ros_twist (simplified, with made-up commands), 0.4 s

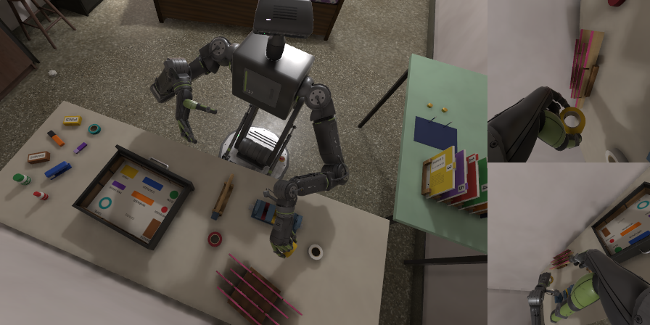R 413 -59 353, 8 99 -15, 91 -13 -38, 96, tips 15 -12 123, 21 106 124, 4 106 125, -13 107 122, -28 104 102. L 573 388 129, 18 72 -67, -98 19 -6, 35, tips 15 -11 125, 15 -78 125, 6 -45 63, -10 -43 56, -22 -42 51. Base. Camera 743 246 1024, -38 -17 -91, -50 86 5

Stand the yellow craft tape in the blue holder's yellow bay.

right_twist: {linear: {x: 0.000, y: -0.001, z: 0.000}, angular: {x: 0.00, y: 0.00, z: 0.00}}
right_gripper: {position: 0.096}
right_thumb: {thumb_x: 0.000, thumb_y: 0.000, thumb_z: 0.000}
right_index: {index_x: 0.000, index_y: 0.000, index_z: 0.000}
right_middle: {middle_x: 0.000, middle_y: 0.000, middle_z: 0.000}
right_ring: {ring_x: 0.000, ring_y: 0.000, ring_z: 0.000}
right_little: {little_x: 0.000, little_y: 0.000, little_z: 0.000}
left_twist: {linear: {x: 0.006, y: -0.028, z: -0.004}, angular: {x: 0.15, y: 0.09, z: -0.14}}
left_gripper: {position: 0.020}
left_thumb: {thumb_x: 0.002, thumb_y: 0.000, thumb_z: -0.002}
left_index: {index_x: 0.000, index_y: 0.000, index_z: 0.000}
left_middle: {middle_x: 0.000, middle_y: 0.000, middle_z: 0.000}
left_ring: {ring_x: 0.000, ring_y: 0.000, ring_z: 0.000}
left_little: {little_x: 0.000, little_y: 0.000, little_z: 0.000}
cmd_vel: {linear: {x: 0.000, y: 0.000}, angular: {z: 0.000}}
